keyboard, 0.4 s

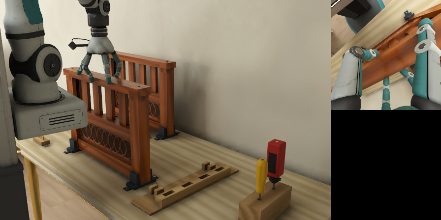R -237 295 1366, 0 100 0, 74 0 67, 73, tips 0 -41 146, 103 -36 137, 26 38 146, -26 38 147, -98 -35 139. Base. Camera 650, 0 30 95, 100 1 0

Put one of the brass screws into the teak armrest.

> r25 s1 z7 index 4 -1 -4 middle -1 -1 0 ring 1 -1 0 little -8 -2 -6
